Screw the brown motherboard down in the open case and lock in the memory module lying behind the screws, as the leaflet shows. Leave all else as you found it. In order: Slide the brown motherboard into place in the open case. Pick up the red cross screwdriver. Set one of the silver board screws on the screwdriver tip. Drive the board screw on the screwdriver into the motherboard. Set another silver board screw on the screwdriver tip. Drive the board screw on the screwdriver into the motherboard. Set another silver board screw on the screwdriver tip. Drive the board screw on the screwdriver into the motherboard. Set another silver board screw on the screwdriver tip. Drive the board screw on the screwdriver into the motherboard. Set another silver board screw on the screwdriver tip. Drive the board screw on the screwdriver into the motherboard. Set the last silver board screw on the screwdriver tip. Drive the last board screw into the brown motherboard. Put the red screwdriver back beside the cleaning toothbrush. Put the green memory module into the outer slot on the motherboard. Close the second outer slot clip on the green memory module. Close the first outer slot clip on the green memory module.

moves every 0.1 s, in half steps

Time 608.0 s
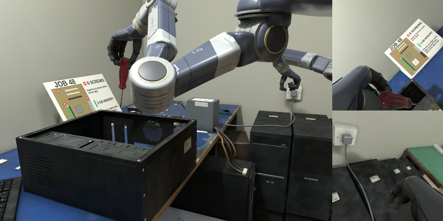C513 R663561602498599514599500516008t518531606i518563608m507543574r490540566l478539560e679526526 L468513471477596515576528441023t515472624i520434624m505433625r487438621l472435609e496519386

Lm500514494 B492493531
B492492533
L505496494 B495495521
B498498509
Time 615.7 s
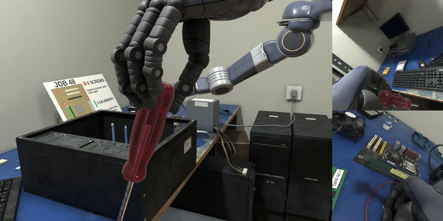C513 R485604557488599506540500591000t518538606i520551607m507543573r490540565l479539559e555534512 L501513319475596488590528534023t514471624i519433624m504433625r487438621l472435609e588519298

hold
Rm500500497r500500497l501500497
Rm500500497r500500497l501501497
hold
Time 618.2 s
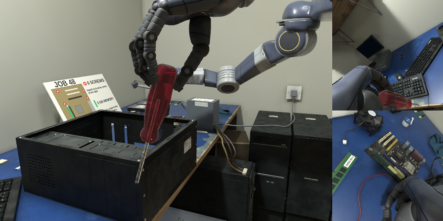C513 R490585545497596472514528595000t518538606i519551608m507544567r490542560l478541554e565534523 L503510344475597494597524496023t515471624i522434624m504433625r487438621l472435609e581517298

R517474459463468492500t500503499l500499501 L510488607496550495500e444480507
R517476459463468492500 L512488608496550495500e437480512
R518476457463466497500t500502499m500500501 L512488608496548495500e434478515
R518476457464466499500 L512488608496548495500e431472520
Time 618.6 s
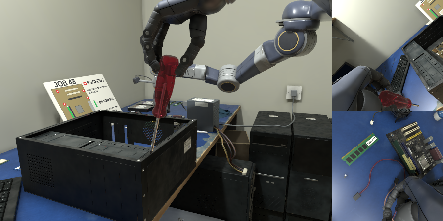C513 R494580534511585448493553584000t517538606i519551608m507544567r490542560l478540555e567533525 L505508368478597499589520459023t515471624i522434624m504433625r487438621l472435609e568511301

R517476459468464506500 L512488608498550495500
R517476459469464511500 L511488605498550495500
R517478459470464514500e517508507 L511488605497548496500
R517478459470464514500 L512488608498546499500
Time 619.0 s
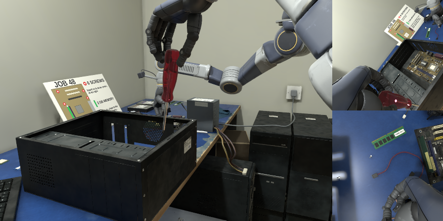C513 R497574525522572434466569564000t517538606i519551608m507544568r490542560l478540555e571535527 L507506392482598504568516429023t515471624i522434624m504433625r487438621l472435609e551506309

R517476459470464514500 L513486606501544503500e431484554
R515478458470464514500 L513488604504540505500t506462482m500517492e440490554
R516478456470464514500 L513488606506538505500e443490563
R516476456470464514500 L511488605506538505500e444494568
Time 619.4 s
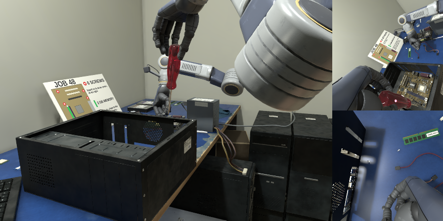C513 R501569515534559427444575535000t517538606i519551608m507544568r490542560l478540555e573537526 L509503416481598512542519411022t517471624i522434624m503433625r487438621l472435609e537502321

R516478456473464517500 L512488603506540505500e449498572
R516478456475466523500 L512488603506540505500e453498577
R518476457474470527500 L512488603506538505500e458500577
R518476457475470530500 L512490603506538505500e462500586
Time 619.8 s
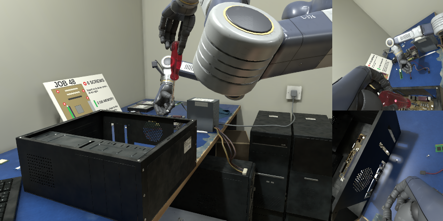C513 R504564505543552426426567504000t517538606i519551608m507544568r490542560l478540555e574541524 L511501440483596521513523404022t517471624i522434624m502433625r487438621l472435609e526501338

R518476457477470531500 L511488605506538505500e467502589
R517476459477472531500 L512488603506538505500t503462482m502516493e474500588
R517476459475472530500 L509492599506538505500e481502594
R515476458475470530500 L508498592506534505500e488504588
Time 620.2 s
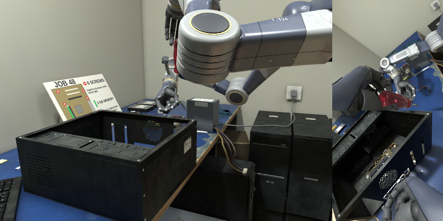C513 R508559497547550427414545475000t517538606i519551608m507544568r490542560l478540555e577546521 L513499464487595529483526405022t517471624i522434624m503433625r487438621l472435609e520500359

R515478458478470529500 L502520569505522503500e495514561
R514480460480474526500e499506493 L498540542504512502500e499526531
R511482465484480521500e504500502 L497542519
R511486474487486516500e502500501 L498534508
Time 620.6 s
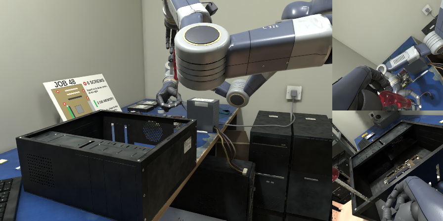C513 R510555489551549430414524455000t517538606i519551608m507544568r490542560l478540555e577548520 L512507473488594531475528407022t517471624i522434624m503433625r487438621l472435609e519504368

R507492486494492508500 L501516503
hold
hold
L502498496
hold
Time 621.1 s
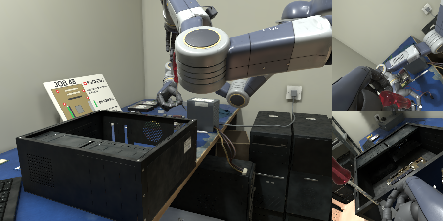C513 R511554489552549430415522452000t517538606i519551608m507544568r490542560l478540555e577548519 L512509474488594531475528407022t517471624i522434624m503433625r487438621l472435609e519506368

hold
R502496496 L503498495
R503496495 L502498492t502462482
hold
hold
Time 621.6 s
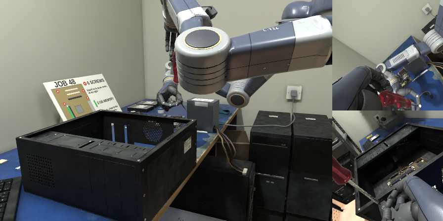C513 R511554488552549430415522452000t517538606i519551608m507544568r490542560l478540555e577548519 L512509473488594531475528407022t516471624i522434624m503433625r487438621l472435609e519506368

hold
L504502497
L505504498
L504504500
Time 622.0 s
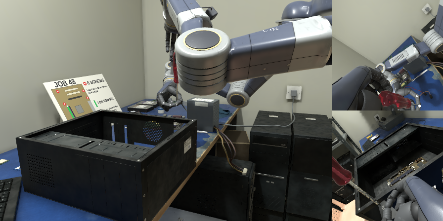C513 R511554488552549430415522452000t517538606i519551608m507544568r490542560l478540555e577548519 L512509473488594531475528407022t515471624i522434624m503433625r487438621l472435609e520506368

L503504499
hold
hold
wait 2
L502500496
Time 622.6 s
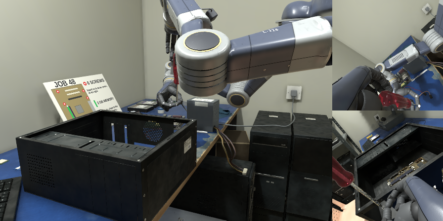C513 R511554488552549430415522452000t517538606i519551608m507544568r490542560l478540555e577548519 L512510474488594531475528407022t515471624i522434624m503433625r487438621l472435609e520507368

L502504496
L503508499
hold
hold
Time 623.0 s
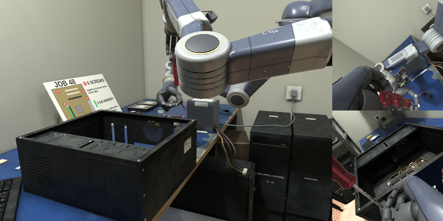C513 R511554488552549430415522452000t517538606i519551608m507544568r490542560l478540555e577548519 L512511474488594531475528407022t515471624i522434624m503433625r487438621l472435609e520508368

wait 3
Rt500501500i500499500
Rt500499500i500501500
Rt500497500i500502500
Rt500496500i500504500
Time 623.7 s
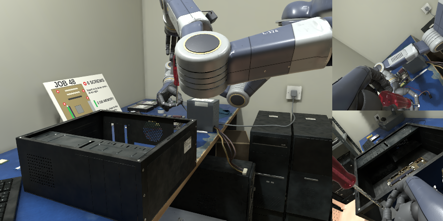C513 R511554488552549430415522452000t517537606i519552608m507544568r490542560l478540555e577548519 L512511474488594531475528407022t515471624i522434624m503433625r487438621l472435609e520508368

Rt500491500i498512500m500500502r500500502l500500502
Rt500495500r500498503l501499503
Ri499507500m499500505r500498503
Rr500499503l501499502
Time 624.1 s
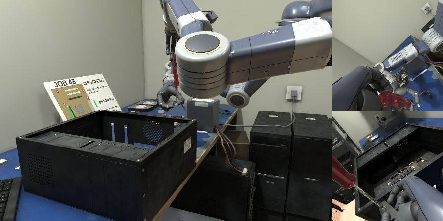C513 R511554488552549430415522452008t517531606i518563608m507544570r490540563l479539557e577548519 L512511474488594531475528407022t515471624i522434624m503433625r487438621l472435609e520508368

Rm500500502l500500502
Rm500500502r500500502
hold
Rr500500501
Lm502517492
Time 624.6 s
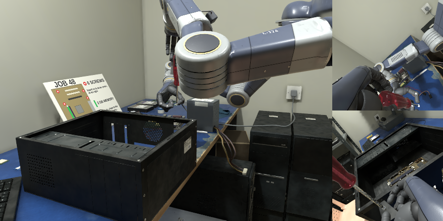C513 R511554488552549430415522452007t517531606i518563608m506544574r490540566l479539559e577548519 L512511474488594531475528407022t515471624i522434624m503433625r487438621l472435609e520508368

hold
L503496495
R501498498 L505478487500498500500
R500496500 L506460471500494500500
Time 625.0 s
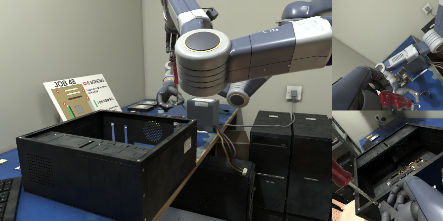C513 R510554488552549430415522452007t517531606i518563608m506544574r490540566l479539559e577548519 L513508472488594531476528407023t515471624i523434624m505432625r487438621l472435609e520507367

R499494502 L505466442499482497500
R499494502 L500482414497468496500e508492421
R497494501 L497496397497460496500t505462482i497521492e516492405
R499494502 L497502393497458496500
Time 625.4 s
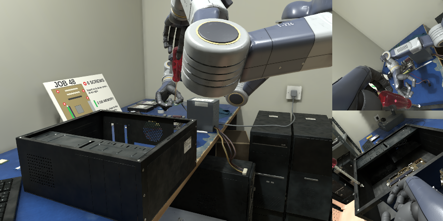C513 R510553489552549430415522452007t517531606i518563608m506544574r490540566l479539559e576547520 L512505453483595526501527404023t514471624i521434624m505432625r487438621l472435609e521504352

R498494504 L496504394496458495500
R497496505 L495504396496456495500
R497496505 L495504396496456495500e539494417
R499494506 L495504396496456495500
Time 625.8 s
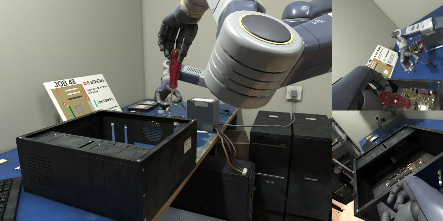C513 R509552491552549430415522452007t517531606i518563608m506544574r490540566l479539559e575546521 L510507430478596517534524409023t514471624i521434624m505432625r487438621l472435609e529504332

R497492505 L495504393496456495500
R497492505 L495504393497456496500t506462482
R497494505 L495504393499456497500e557508433
R497496505 L495504393501456498500e564504438
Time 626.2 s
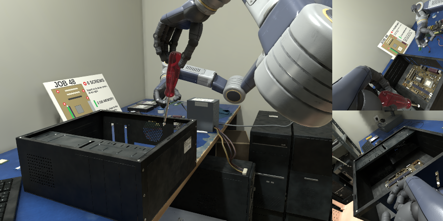C513 R508551492552549430415522452007t517531606i518563608m506544574r490540566l479539559e574544521 L509508409476597510560522423023t515471624i521434624m505432625r487438621l472435609e541505317

R497494505 L495504396501456498500e564512443
R497494505 L495504396501456498500e563514452
R498494504 L494506395501456498500e567510458
R500496504 L494504395501456498500
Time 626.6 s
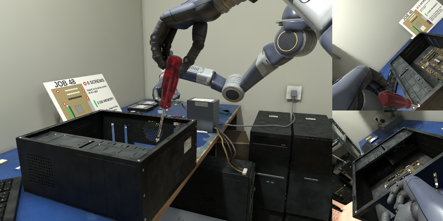C513 R507550493552549430415522452007t517531606i518563608m506544574r490540566l479539559e573543522 L507509382475597502585523452023t515471624i521434624m505433625r487438621l472435609e556508306

R500496504 L495504396501458498500
R498496504 L495504396501458498500
R498496504 L494504395502456501500e564514477
R500496504 L495504393503456504500e567518481
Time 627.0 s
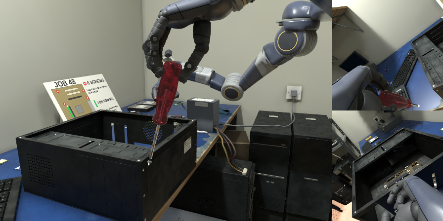C513 R506550494552549430415522452007t517531606i518563608m506544574r490540566l479539559e572541522 L505511358476597496596523483023t515471624i521434624m505433625r487438621l472435609e571512300

R500496504 L496504394503458504500e558524488
R500496504 L495504396503458504500e548520494
R501496503 L495504401503460504500e546514494
R501498503 L495504405503462504500e540510496
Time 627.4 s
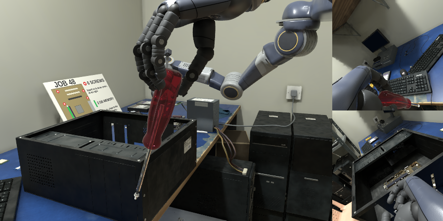C513 R505549495552549430415522452007t517531606i518563608m506544574r490540566l479539559e571541523 L504512335475597492596526514023t515471624i521434624m505433625r487438621l472435609e584517298

R501498503 L496502417503466504500e528508499
R501496503 L498502431503472504500e517506502
R501496503 L499502450501478503500e512502499
R501498503 L500500466499484502500
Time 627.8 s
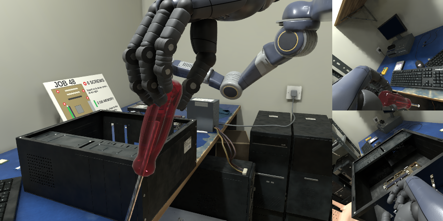C513 R505549495552549430415522452007t517531606i518563608m506544574r490540566l479539559e571540523 L503513321475596488590527533023t515471624i521434624m505433625r487438621l472435609e589519298

L501498485
L502498496500498500500
hold
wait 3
R503500504 L504498502
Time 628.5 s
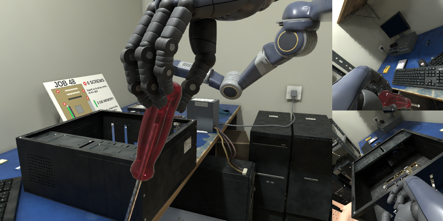C513 R505549496552549430415522452007t517531606i518563608m506544574r490540566l479539559e571540523 L503513320476596488590527535023t515471624i521434624m505433625r487438621l472435609e589518298

L504498505
hold
L503498504
hold
